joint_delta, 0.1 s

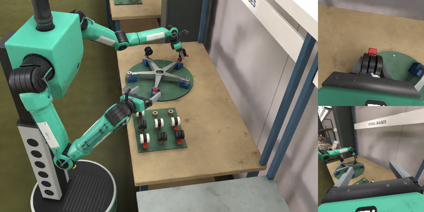R joints 14 6 1 129 71 -75 137, 519 -85 434, 44 90 -7, 89 -42 19, 110. L joints 29 43 13 47 -141 67 -23, 613 776 104, 42 10 -90, 25 -97 1, 45. Torso joints 859. Base. Camera 713 -1177 1329, -10 75 -66, 99 16 3

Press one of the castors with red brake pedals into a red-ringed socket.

L501498498491501492496485 B500500500
